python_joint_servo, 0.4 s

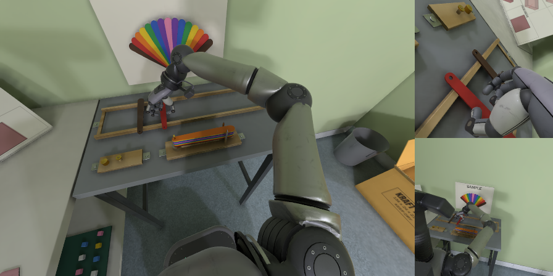R joints 109 33 80 77 -50 -67 -45, 537 -11 24, 0 0 -100, 10 99 0, 14, tips 14 21 91, 14 58 92, 5 36 63, -8 34 56. Torso joints 523. Base. Camera 122 -27 389, 58 -21 -79, -34 -94 0
arm.servo_j([1.896, 0.575, 1.404, 1.343, -0.866, -1.166, -0.788])
arm.gripper.move(0.014)
arm.move_thumb(0.014, 0.021, 0.091)
arm.move_index(0.014, 0.058, 0.092)
arm.move_middle(0.005, 0.036, 0.063)
arm.move_ring(-0.008, 0.034, 0.056)
torso.move(0.523)
base.move(0.000, 0.000, 0.000)

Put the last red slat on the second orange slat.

arm.servo_j([1.879, 0.582, 1.391, 1.361, -0.874, -1.137, -0.794])
arm.gripper.move(0.007)
arm.move_thumb(0.015, 0.026, 0.091)
arm.move_index(0.015, 0.053, 0.092)
arm.move_ring(-0.008, 0.033, 0.055)
